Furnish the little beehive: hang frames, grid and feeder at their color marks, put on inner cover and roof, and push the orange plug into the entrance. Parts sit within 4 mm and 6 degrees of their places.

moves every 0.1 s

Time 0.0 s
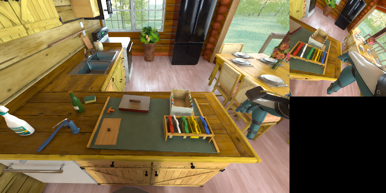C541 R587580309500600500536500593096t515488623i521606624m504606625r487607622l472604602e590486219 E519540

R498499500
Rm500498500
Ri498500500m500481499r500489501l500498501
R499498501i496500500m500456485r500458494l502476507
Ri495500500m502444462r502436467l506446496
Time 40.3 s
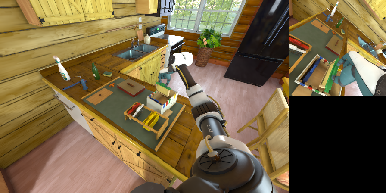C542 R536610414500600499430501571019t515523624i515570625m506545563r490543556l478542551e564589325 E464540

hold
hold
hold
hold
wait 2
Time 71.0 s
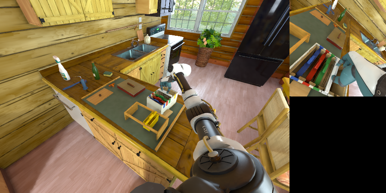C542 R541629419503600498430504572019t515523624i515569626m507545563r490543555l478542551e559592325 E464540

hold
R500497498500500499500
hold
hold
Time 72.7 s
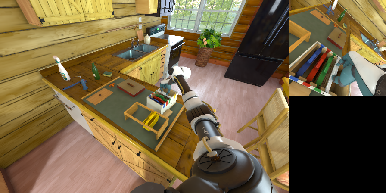C542 R541634419501600499430501572020t515522624i515569626m507545563r490543555l478542551e559594324 E464540

R500503498
R500503498
R500503498
R500503498t500513497i502489497
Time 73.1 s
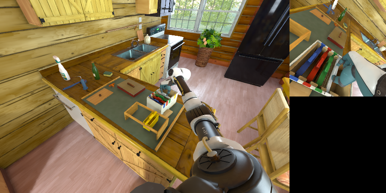C542 R541636419501600499430501572020t515522624i515569626m507545563r490543555l478542551e559594324 E464540

R499503498
R499503498
R499502498
hold
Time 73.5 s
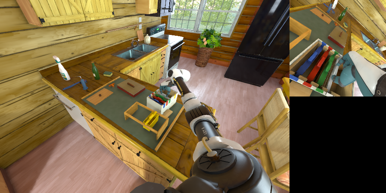C542 R541638419501600499430501572019t514523624i515570625m507545563r490543555l478542551e558595324 E464540

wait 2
Rt500506499i501494499
Rt500501500i500499500
R500498498t500498500i500502500
Rt500496500i500504500
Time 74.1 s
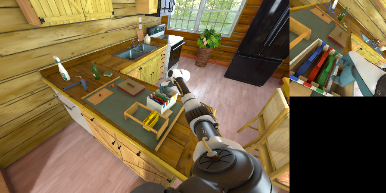C542 R541639419501600499430501572021t514521624i515571626m507545563r490543555l478542551e558595324 E464540

Rt500495500i500506500m500499502r500499502l500499501
Rm500499506r500498504l500498504
Rt501498500m500499508r500498507l501497504
Rm500499507l501499505
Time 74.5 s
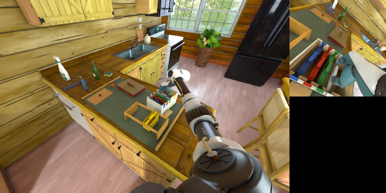C542 R541639419501600499430501572028t514517624i515576625m507543568r490541559l478540554e558595324 E464540

Rm500500505
Rm500500504r500500502l500500502
Rr500500502l500500502
Rr500500502
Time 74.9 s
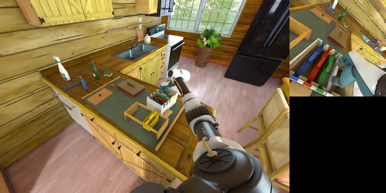C542 R541639419501600499430501572028t515517624i515577625m507543574r490541564l478539558e558595324 E464540

Rr500500502l500500502
R499497498
R499492497500499500500
R498486495501498500500l501500501
R496479490501493500500
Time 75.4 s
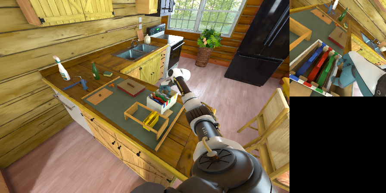C542 R541636419501600499429501571028t515517624i515577625m506543574r490541565l478539559e559594324 E464540

R493477483502487500500
R491479479503483499500
R490486476503481499500
R489492476503481499500
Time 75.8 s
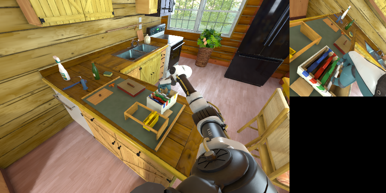C542 R537629412502600503416500554028t515517624i515577625m507543574r490541566l479539560e566594321 E464540

R489495477503480500500t500499500i500501500
R488496477503480500500
R489497477502480499500
R489498476502480499500
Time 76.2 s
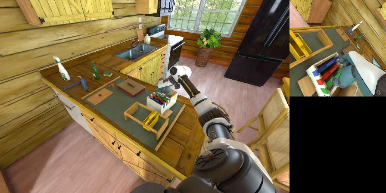C542 R532628403501600508404499528029t515516624i515577625m506543574r490541566l479539560e571593318 E464540

R489498476503480500500
R489498477503481500500
R489498476503480500500
R489498476503480500500
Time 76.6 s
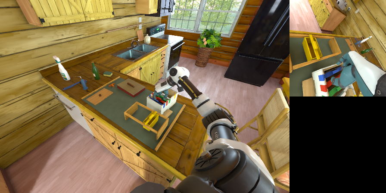C542 R528628394499599512400499500029t515516624i515577625m506543574r490541566l479539560e575593316 E464540

R489497477503480501500
R489498477502481501500
R489498477502481501500
R489498477502480501500
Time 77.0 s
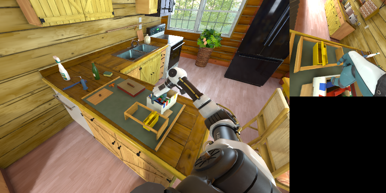C542 R523628385494599516404499472029t515516624i515578625m506543574r490541566l479539560e577593315 E464540

R490498477503480501500
R490498478503481502500
R489498478502481502500
R489499477502480502500
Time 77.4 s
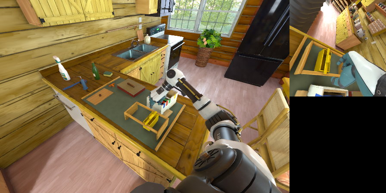C542 R519628377488598517415499447029t515516624i515578625m506543574r490541566l479539560e577593314 E464540

R489501477503480502500
R490503478503480501500
R490506479502482501500
R492507485501487501500
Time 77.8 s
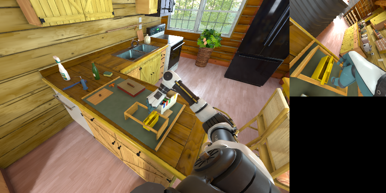C542 R514629368481597517433500425029t515516624i515578625m506543574r490541566l479539560e574597314 E464540

R495508491501493501500
R498505495500497500500
R499503497500498500500
hold
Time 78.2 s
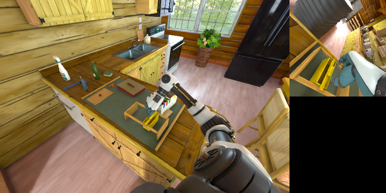C542 R513632366479596516439500421029t515516624i515578625m506543574r490541566l479539560e573599313 E464540

hold
hold
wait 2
R499499500
hold
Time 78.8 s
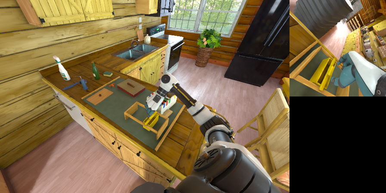C542 R513632366479596516439500420029t515516624i515578625m506543574r490541566l479539560e573600313 E464540

hold
hold
R499505499
R499511499500501499500
R499514498
